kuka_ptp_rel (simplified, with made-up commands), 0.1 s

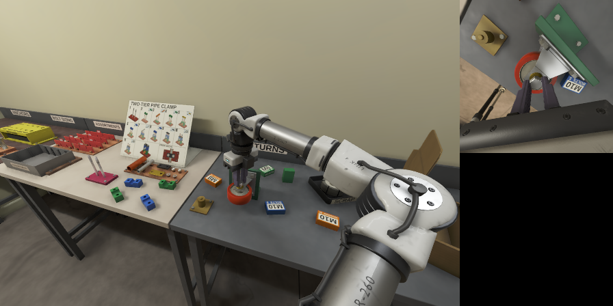R joints 56 112 -81 98 -67 95 6, 729 -29 138, 0 0 -100, 63 -78 0, 20. Torso joints 628. Base. Camera 260 1 515, 87 1 -49, 1 -100 0

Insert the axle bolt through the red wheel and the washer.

PTP_REL {A1 0.19, A2 -0.54, A3 0.42, A4 0.12, A5 -0.21, A6 0.06, A7 11.17}
GRIP(0.4)
